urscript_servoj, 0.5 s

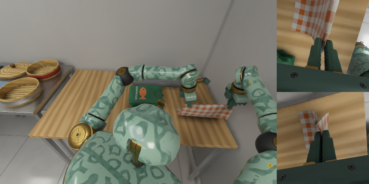R joints 134 18 -104 50 -118 119 -132, 706 -213 186, 14 -10 -99, -85 -53 -6, 2. L joints 133 10 -90 79 -106 100 -19, 592 -31 186, 20 -20 -96, -85 -53 -7, 8. Torso joints 136. Base. Camera 51 -77 700, 60 42 -68, 58 -81 1
servoj([2.3393, 0.3190, -1.8152, 0.8742, -2.0582, 2.0741, -2.3100]) # right
rq_move(250) # right
servoj([2.3223, 0.1790, -1.5750, 1.3780, -1.8492, 1.7399, -0.3314]) # left
rq_move(236) # left
set_torso([0.136])
set_base([0.000, 0.000, 0.0000])

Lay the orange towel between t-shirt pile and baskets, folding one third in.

servoj([2.4824, 0.4599, -1.7369, 1.1863, -2.1057, 2.1996, -2.0631]) # right
rq_move(255) # right
servoj([2.4681, 0.2429, -1.5424, 1.4539, -1.7995, 1.8352, -0.4793]) # left
rq_move(245) # left
set_base([0.000, 0.000, -0.0001])
